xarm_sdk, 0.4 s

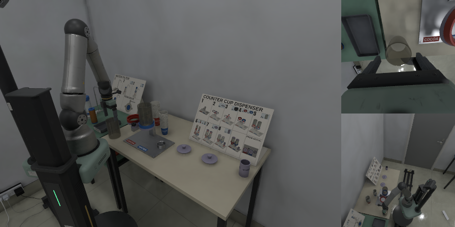R 381 18 149, 0 0 -100, -50 -87 0, 100. Base. Camera -653 -601 700, 88 19 -44, 19 -98 -5
arm.set_servo_cartesian([381.2, 17.9, 149.2, -180.0, 0.0, -30.0])
arm.set_gripper_position(773)
base.move(0.0, 0.0, 0.0)

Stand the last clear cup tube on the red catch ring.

arm.set_servo_cartesian([381.0, 17.1, 109.9, -179.9, 0.0, -29.9])
base.move(-0.1, -0.1, 0.0)
